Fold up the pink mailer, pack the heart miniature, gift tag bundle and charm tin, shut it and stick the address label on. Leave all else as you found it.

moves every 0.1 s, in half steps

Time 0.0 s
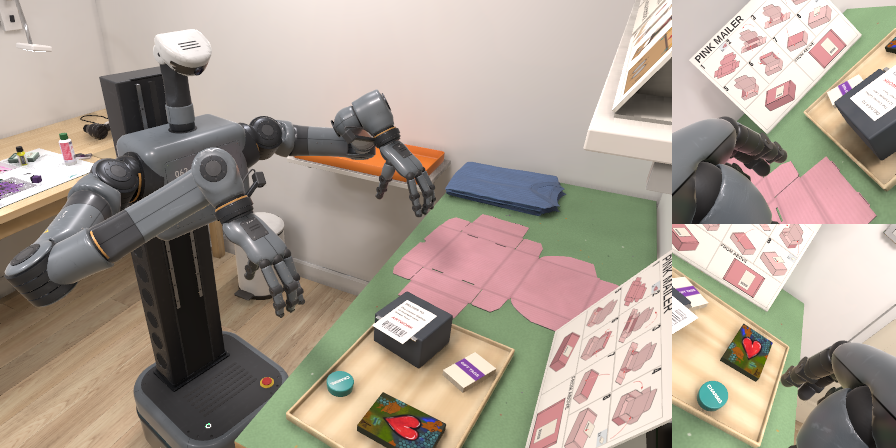C529 R468632429500600500574500432096t517487622i529606624m506607625r482607621e370626431 L534631511499600500426499567096t517513622i529394623m506393625r482393621e515630606

hold
R500496500 L500496500
R500486500e500486500 L500486500e500486500
R500474500e500472500 L500474500e500472500
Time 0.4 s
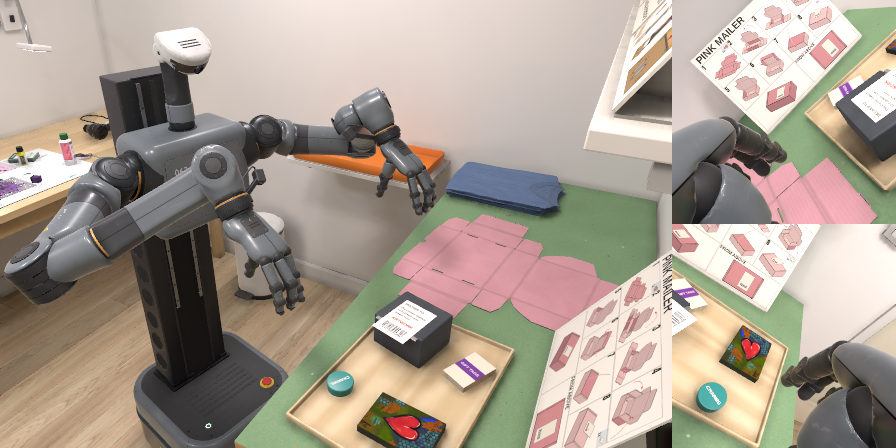C529 R469630429500600500574500432096t517487622i529606624m506607625r482607621e371625431 L534629511499600500426499567096t517513622i529394623m506393625r482393621e515628606

R499462502e500462500 L499460502e500462500
R499452502e503458500 L499452502e501456498
R500450500e503458500 L500452500e502456497
R500460500e502464501 L500462500e501464498
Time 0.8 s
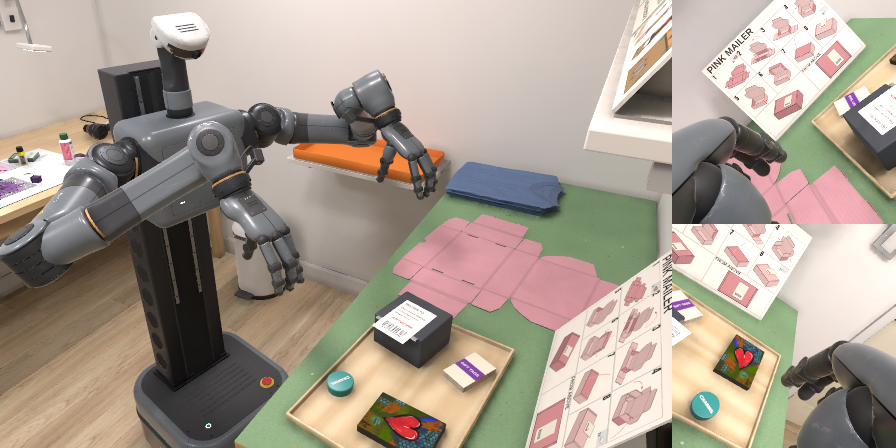C529 R468620429500600500574500432096t517487622i529606624m506607625r482607621e371616431 L534619511499600500426499567096t517513622i529394623m506393625r482393621e515620605

R500464500e500462500 L500462500e500464500
R500464500e497462500 L500462500e500464500
R498460499e500462500 L500462500e500462500
R500460500e500462500 L500460500e500460500
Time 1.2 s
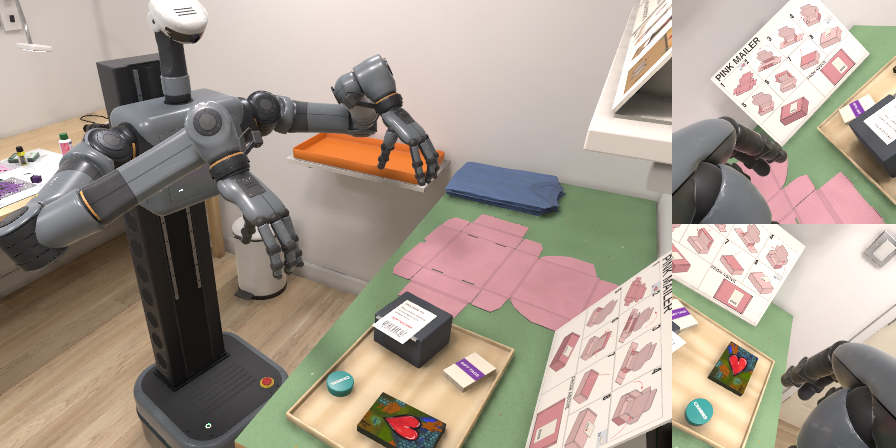C529 R468612429500600500574500432096t517487622i529606624m506607625r482607621e371608431 L534611511499600500426499567096t517513622i529394623m506393625r482393621e515612605

R500460500e500460500 L500460500e500460500
R500462500e500462500 L500462500e500462500
R499462502e500462500 L498464499e500464500
R499464502e500462500 L498464499e500464500
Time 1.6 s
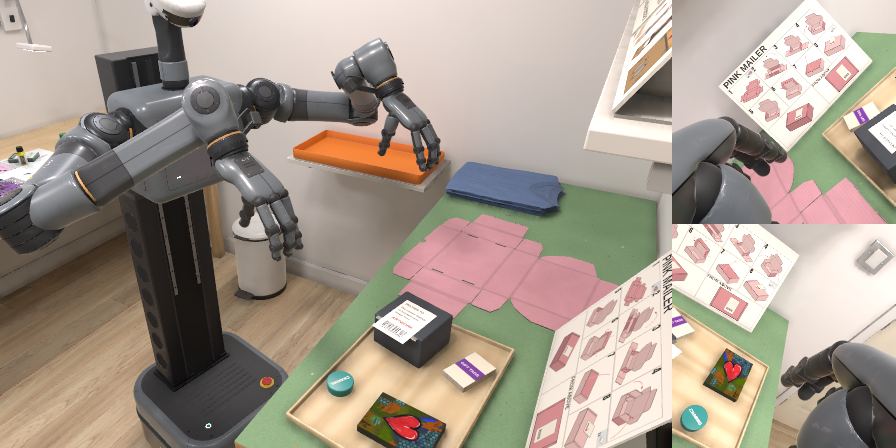C529 R468604429500600500574500432096t517487622i529606624m506607625r482607621e371600431 L534603511499600500426499567096t517513622i529394623m506393625r482393621e515603605

R500462500e500462500 L500462500e500462500
R500462500e500462500 L499462502e499462502
R500462500e500460500 L499462502e499460502
R500468500e497464500 L500468500e498462503
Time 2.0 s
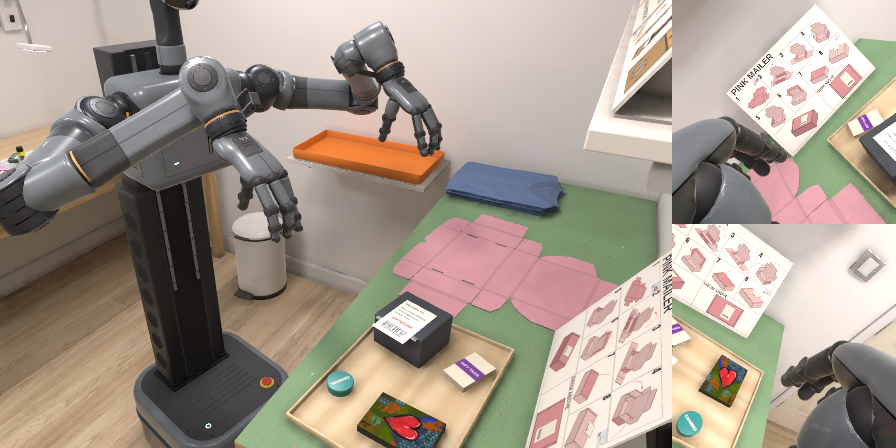C529 R468596429500600500574500432096t517487622i529606624m506607625r482607621e371591431 L534594511499600500426499567096t517513622i529394623m506393625r482393621e515595605

R500478500e494472501 L500478500e498472503
hold
hold
hold
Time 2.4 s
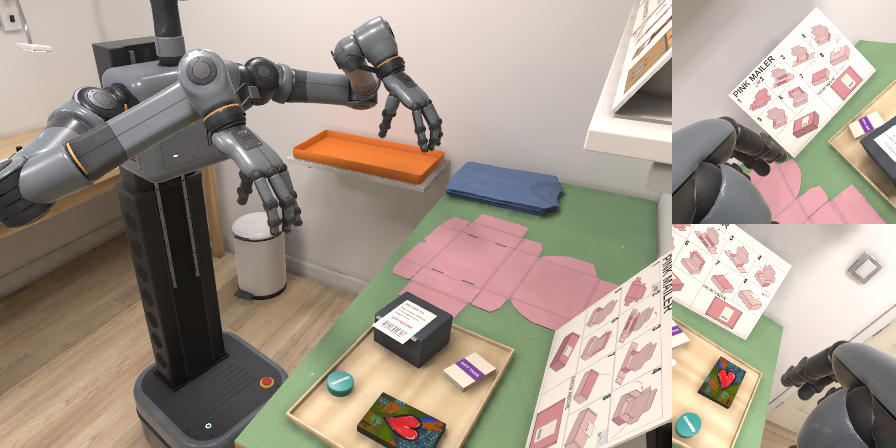C529 R468594429500600500574500432096t517487622i529606623m506607625r482607621e370588431 L534593511499600500426499567096t517513622i529394623m506393625r482393621e515591606

hold
hold
hold
Lr500502501
Lr502525501
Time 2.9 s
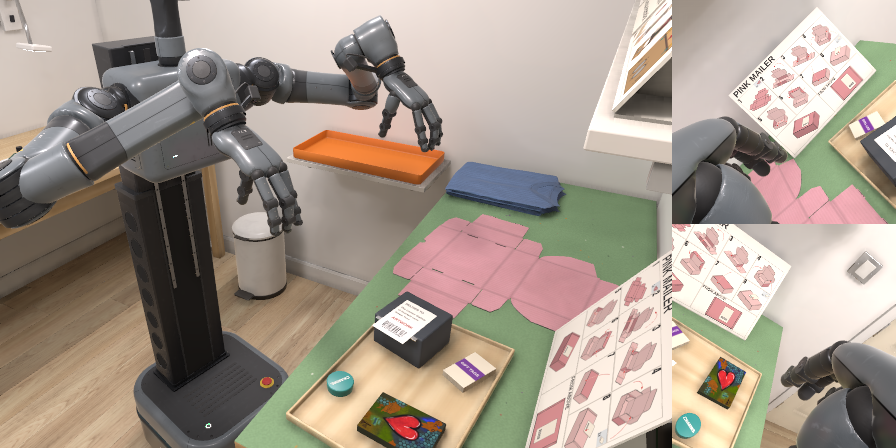C529 R468594429500600500574500432096t517487622i529606623m506607625r482607621e370588431 L534593511499600500426499567096t517513622i529394623m506393625r482394622e515591606

Lr505554485
Lr505560459
Lr502540447
hold
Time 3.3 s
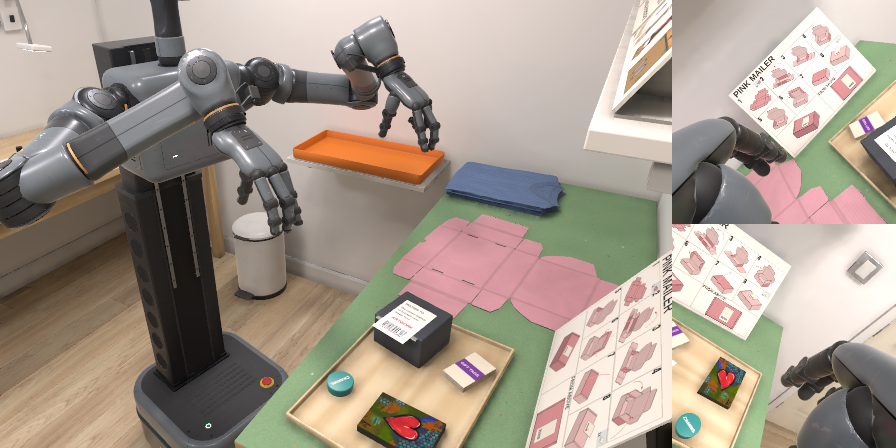C529 R468594429500600500574500432096t517487622i529606623m506607625r482607621e370588431 L534593511499600500426499567096t517513622i529394623m506393625r487460577e515591606

hold
Lr500500495
hold
Rr500498500
Rr502475501
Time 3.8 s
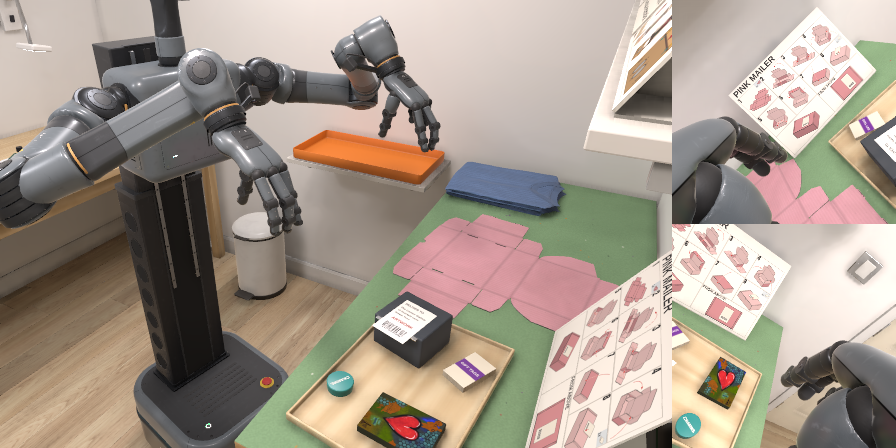C529 R468594429500600500574500432096t517487622i529606623m506607625r482605621e370588431 L534593511499600500426499567096t517513622i529394623m506393625r487460567e515591606

Rr505446485
Rr505441460
Rr502460446
Rr501485464
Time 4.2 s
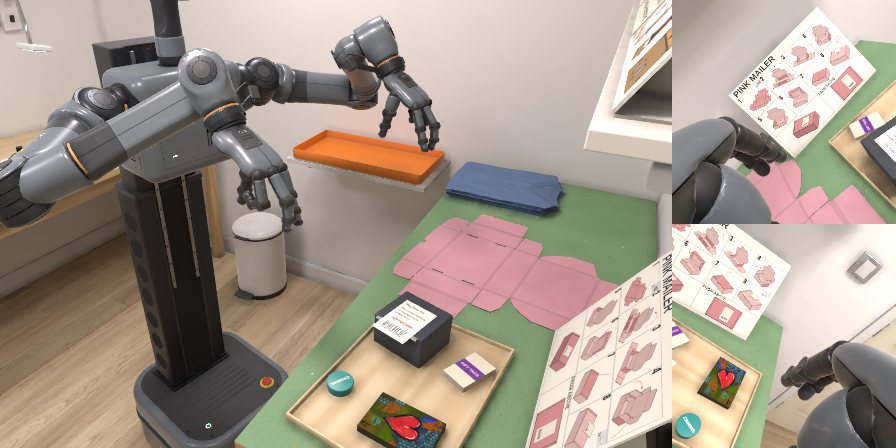C529 R468594429500600500574500432096t517487622i529606623m506607625r487541576e370588431 L534593511499600500426499567096t517513622i529394623m506393625r487460567e515591606

hold
Rr500500495
R498508499500496500500t500503501i500497501m500497500
R495536489500478500500t500508502i499492501m500491500
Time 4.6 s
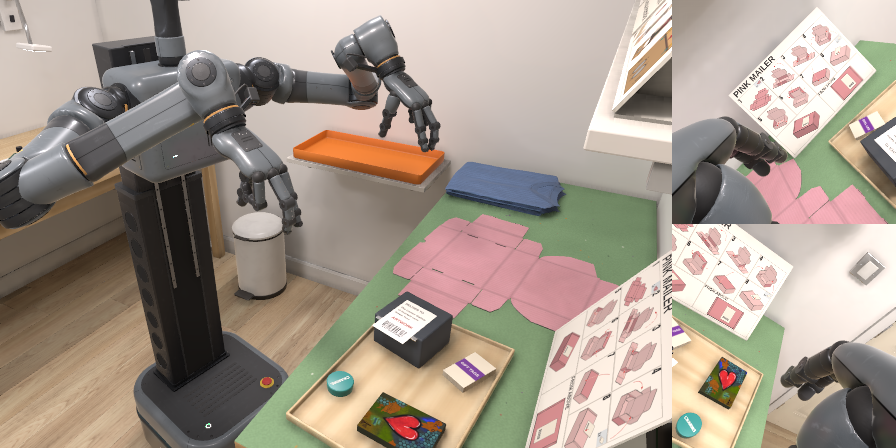C529 R468595429500600500576500435096t517488622i529604624m506605625r487540567e370588431 L534593511499600500426499567096t517513622i529394623m506393625r487460567e515591606

R492568480500456500500t500512502i499489501m500488500
R488594472500440500500t500510501i499488500m500488500
R486610468501430498500t500511500i499489500m500488500
R488616469501426498500t500510500i499488500m500488500
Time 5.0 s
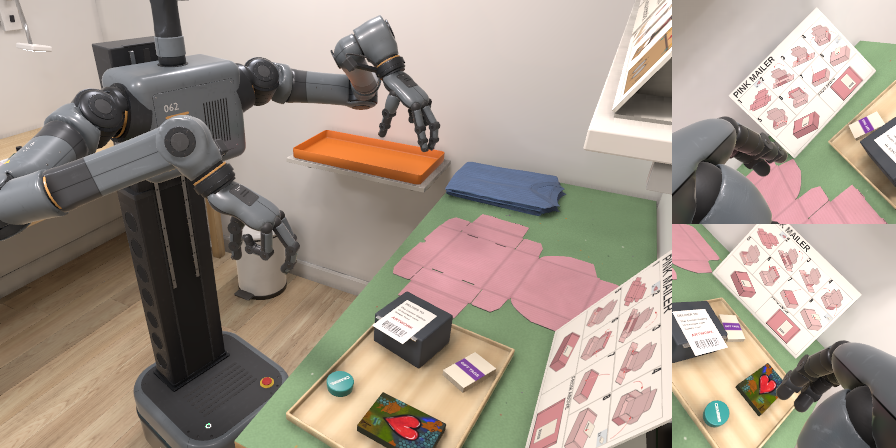C529 R466617423500600500597500476070t517502624i527589625m506590625r487540567e358596434 L533592511499600500426499567096t517513622i529394623m506393625r487460567e515591606

R489616467500426500500t500510500i499488500m500488500
R489616467500426500500t500511500i499489500m500488500
R491612469500430497500t500510500i499489500m500488500
R490598473500438497500t500509500i500495500m500495500
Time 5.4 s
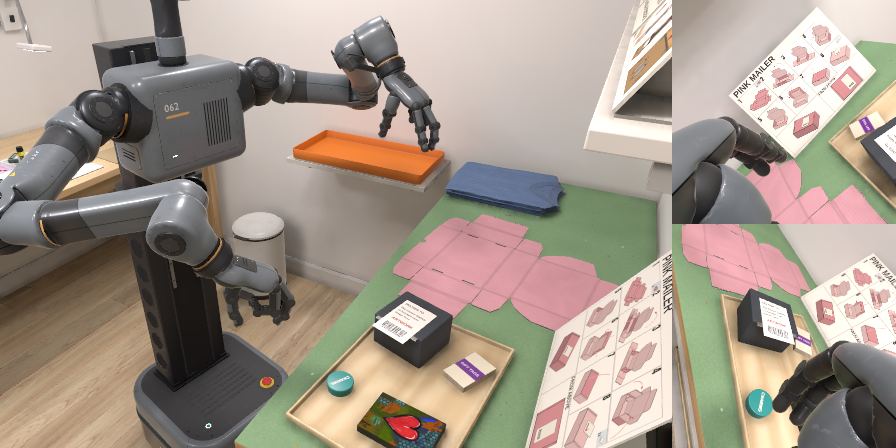C529 R463641416500600500596500529043t517515624i526575625m506575625r487540567e357603436 L534593511499600500426499567096t517513622i529394623m506393625r487460567e515591606

R491576479498450499500t500504500i500499500
R495540489498472499500t500507499i500494499m500495499r500500498
Rt500501500i500498500m500498500r500500499
Rt500504499i500498499m500498499
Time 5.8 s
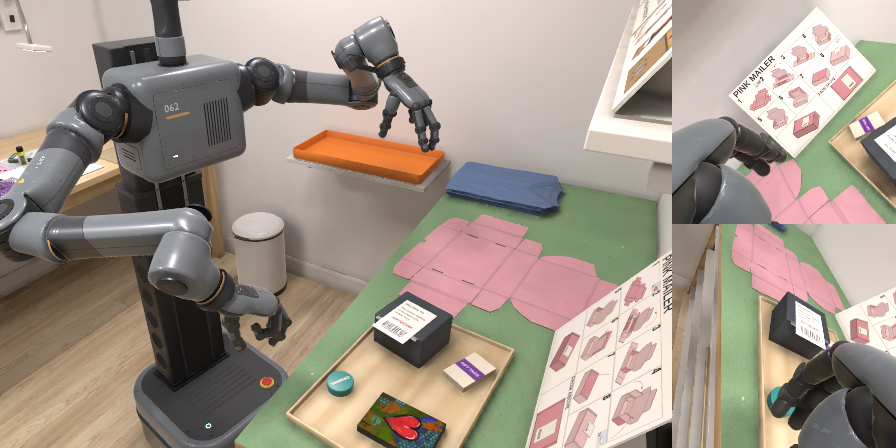C529 R463649414501600500589499545035t517520624i526571624m506572624r487540566e362607437 L534593511499600500426499567096t517513622i529394623m506393625r487460567e515591606

Rt501513497i500495499m500494498r500500498
Rt500501500i500501500m500500501r500500501
Rm500501501
hold
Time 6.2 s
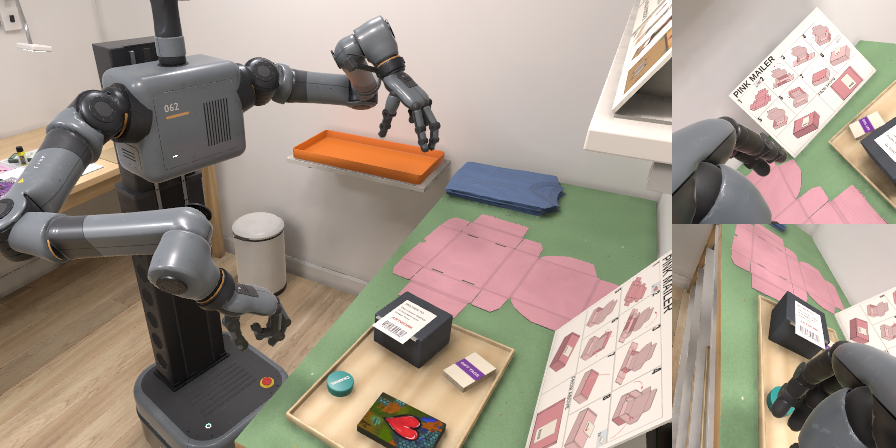C529 R462649414501600500589499545032t517523623i526572624m506571625r487540567e362607436 L534593511499600500426499567096t517513622i529394623m506393625r487460567e515591606

R501500498
Rm500501500
hold
hold
L504534491500522500500t500497501i500503501m500503500
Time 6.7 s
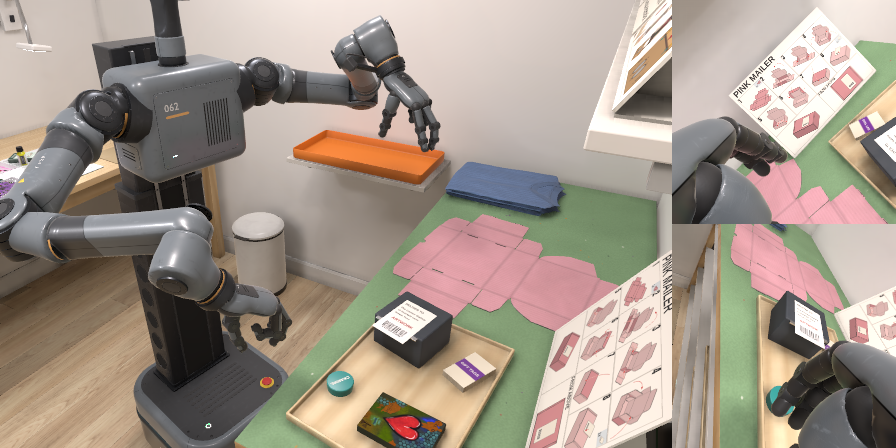C529 R463649414501600500589500545034t517521624i526572624m506572625r487540567e362607436 L534593511499600500426499567096t517513622i529394623m506393625r487460567e515591606

L508570479500548500500t500491502i499508501m500509500
L513598472500566500500t500488502i499511501m500512500
R500500500 L515612469500574500500t500490501i499512500m500512500
L515620466498578499500t500489500i499511500m500512500
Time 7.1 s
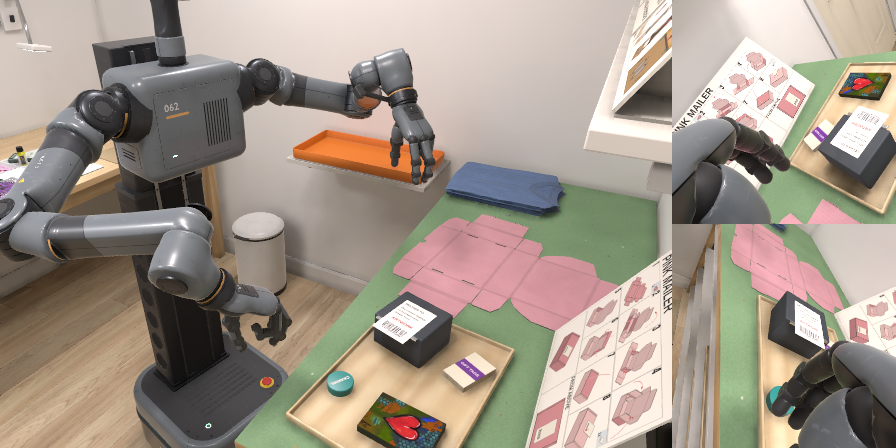C529 R463649414501600500589500545034t517521624i526572624m506573625r487540567e362607436 L536612505499600501462499593080t517502624i528406625m506405625r487460567e512600608

L513622465498580499500t500490500i499512500m500512500
L513622465498582499500t500490500i499512500m500512500
L515618466498580499500t500489500i499511500m500512500
L514602471498568499500t500490500i499511500m500512500
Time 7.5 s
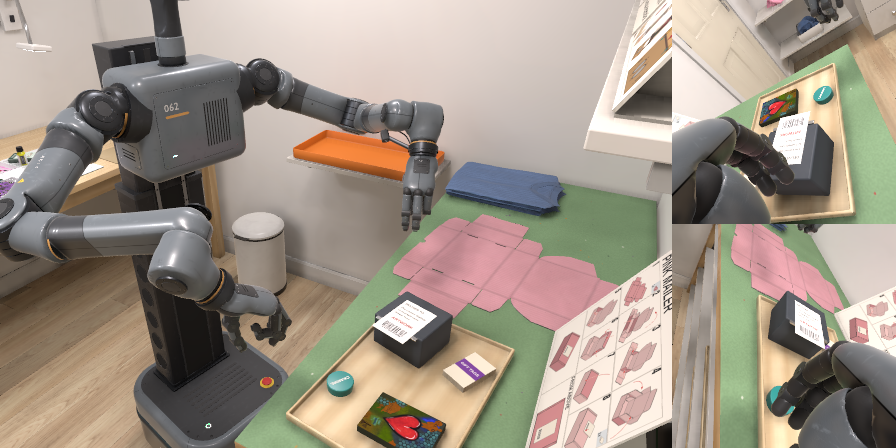C529 R462649414501600500589500545034t517521624i526572624m506573625r487540567e362607436 L538638497500600500522500598053t517490624i527420625m506419625r487460567e511609599

L510580475500554500500t500491500i500505500m500505500
L505544486500532500500t500497500i500501500
L501514496t500494499i500505499m500505499r500500499
L499500502t500499500i500502500m500502500
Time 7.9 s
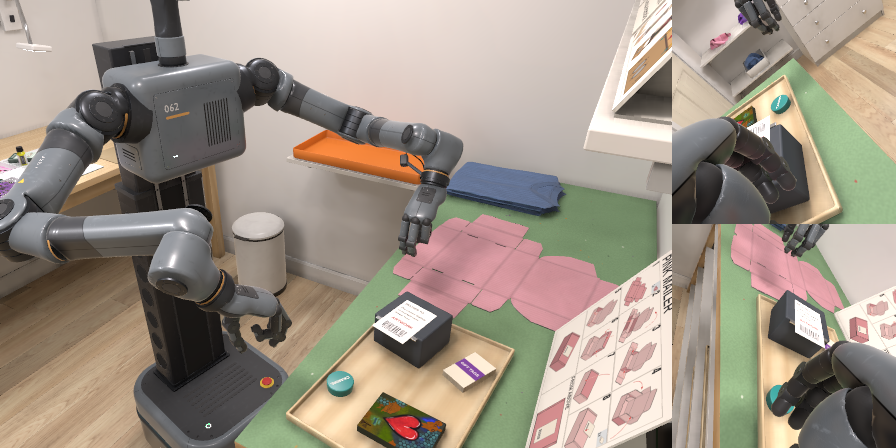C529 R463649414501600500589500545034t517521624i526572624m506573625r487540567e362607436 L540649494499600500546500589039t517482624i526426625m506426625r487460567e511611591

Lt500497500
Lt500488498i500505499m500505499r500500498
Lt500498500i500499500m500499500r500500501
Li500499500m500499500r500500501 B500500499
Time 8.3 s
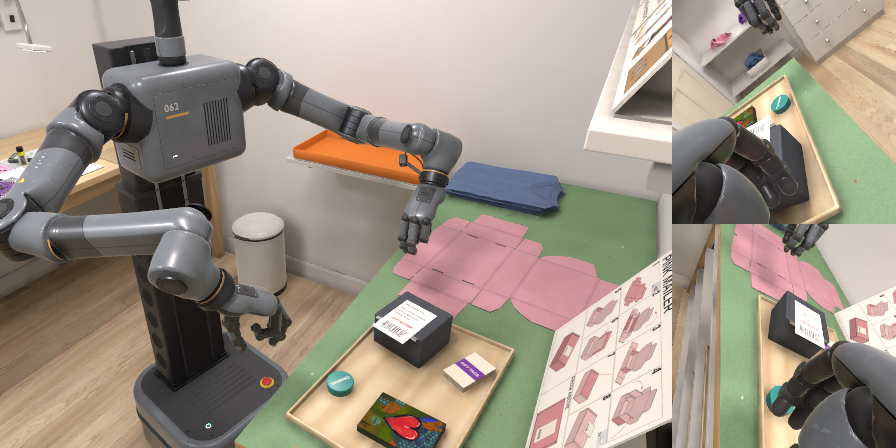C529 R463649414501600500589500545034t517521624i526572624m506573625r487540567e362607436 L540649494500600500546500589027t517474623i526431624m506430624r487460565e511611591

B500500494
B500500487
B500500479
R497500498 B500500473
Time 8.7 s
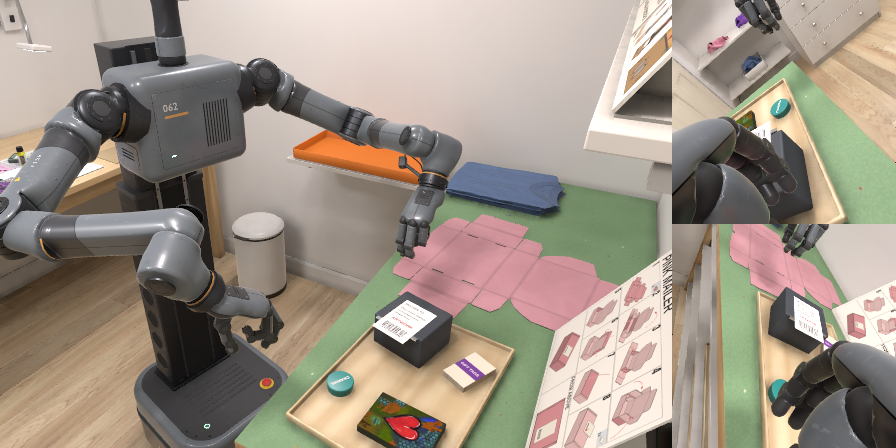C529 R458649412500600500591500542034t517521624i526572624m506573625r487540567e358607438 L538649489500600500549500587034t517478624i526428624m506428624r487460567e512611587

B500500467
L497498498 B500500462
B500500456
L498500499 B500500451
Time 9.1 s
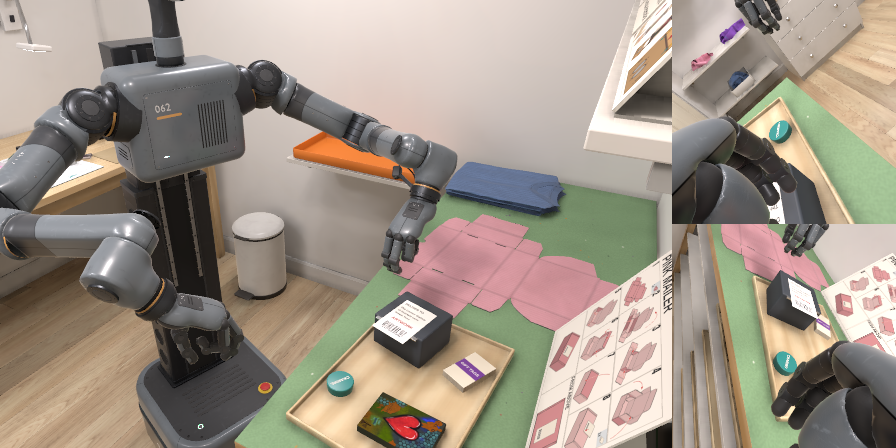C529 R441649405500600500595500532034t517521624i526572624m506573625r487540567e344607442 L529648473500600500558500581034t517478624i526428624m506428624r487460567e515611574

R497500500 B500500445
B500500440
B500500435
B500500432
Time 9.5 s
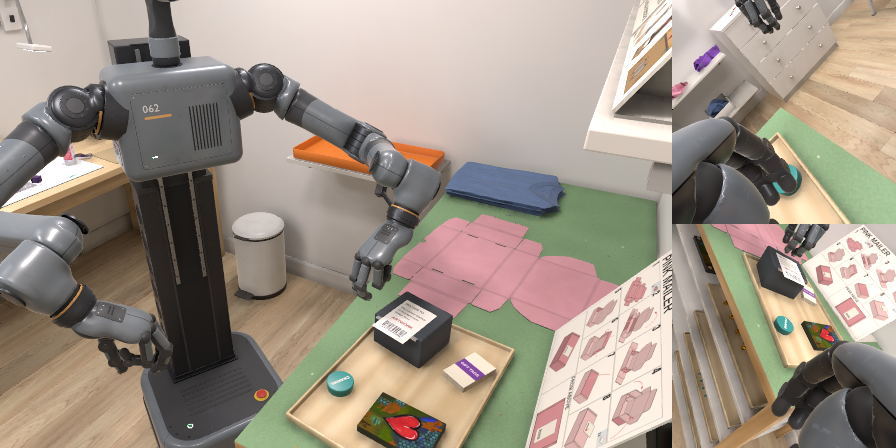C529 R413649399500600500599500514034t517521624i526572624m506573625r487540567e324607453 L511649451500600500572500570034t517478624i526428624m506428624r487460567e515611552

B500500428
L498498499 B500500424
B500500420
R497500500 B500500418
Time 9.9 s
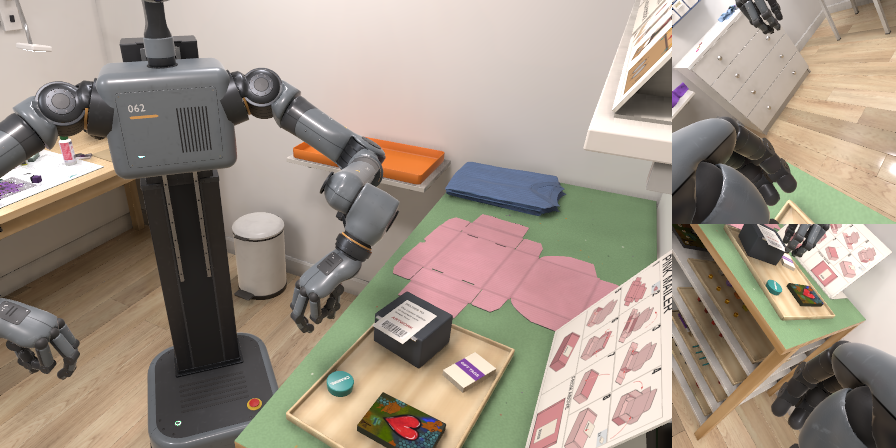C529 R377649399500600500600500492034t517521624i526572624m506573625r487540567e302607471 L484649427500600500586500552034t517478624i526428624m506428624r487460567e511611524

L499500502498502499500 B500500417
B500500415
L500500500500500500500 B500500414
R500498500502502501500 B500500414
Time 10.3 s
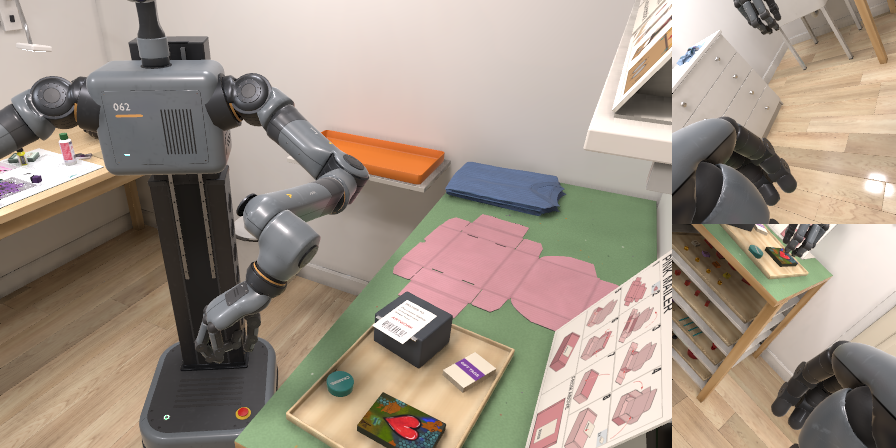C529 R337649408500600500594500467034t517521624i526572624m506573625r487540567e283607497 L448649408500600500596500528034t517478624i526428624m506428624r487460567e498611496

B500500414
R500500500500500500500 B500500414
R500500503 B500500415
B500500417
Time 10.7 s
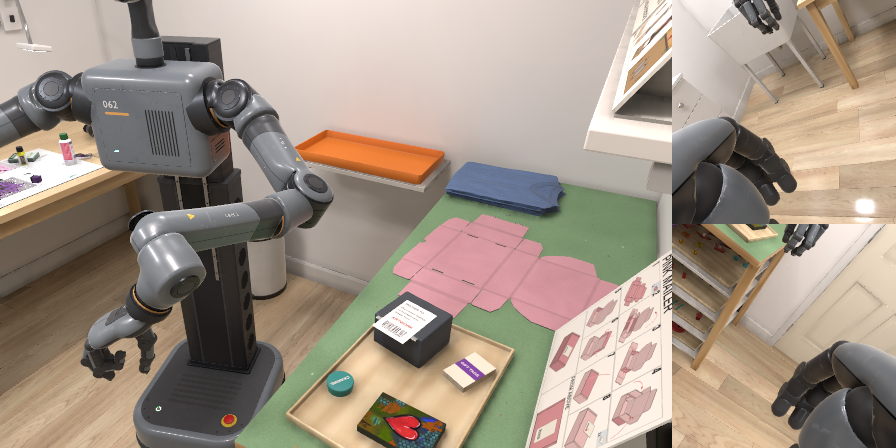C529 R301649428500600500583500444034t517521624i526572624m506573625r487540567e271607526 L408649399500600500600500503034t517478624i526428624m506428624r487460567e479611471

B500500420
L502498501 B500500422
B500500426
L502500501 B500500429
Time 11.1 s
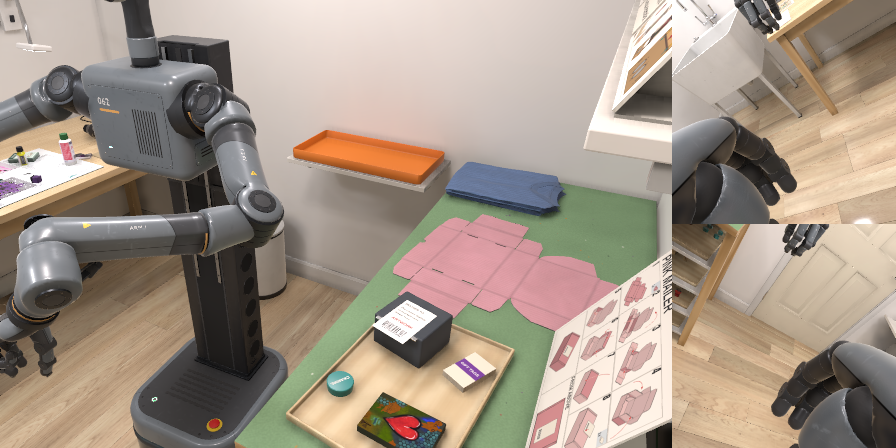C529 R273649453500600500567500426034t517521624i526572624m506573625r487540567e267607556 L370648400500600500598500479034t517478624i526428624m506428624r487460567e456611453

B500500434
R501498498 B500500438
L503500500 B500500443
B500500448
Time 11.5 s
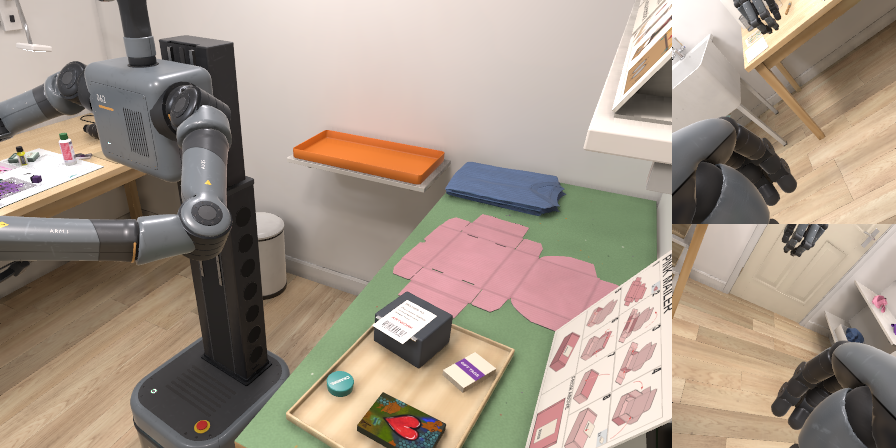C529 R255649477500600500552500415034t517521624i526572624m506573625r487540567e269607579 L341649407500600500592500461034t517478624i526428624m506428624r487460567e435611443

B500500454
R503500500 B500500459
B500500465
L503500500 B500500471
